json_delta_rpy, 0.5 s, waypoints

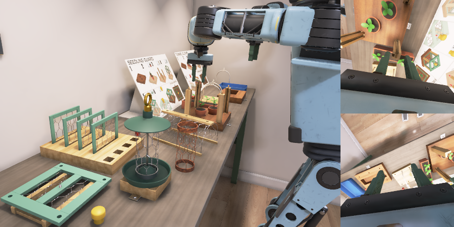R 330 -290 1122, 0 -1 -100, -1 100 -1, 66. L 506 -59 1017, 0 0 -100, 98 21 0, 36. Base. Camera -33 970 1225, 53 -79 -32, -82 -57 4

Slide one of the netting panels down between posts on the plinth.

{"right": {"position": {"x": -0.1, "y": 0.1, "z": 0.0}}, "left": {"position": {"x": 24.1, "y": 99.9, "z": 20.5}, "rotation": {"roll": 0.0, "pitch": 0.1, "yaw": 0.0}, "grip": 0.26}, "base": {"forward": -0.1, "left": 0.1, "turn_left": 0.0}}
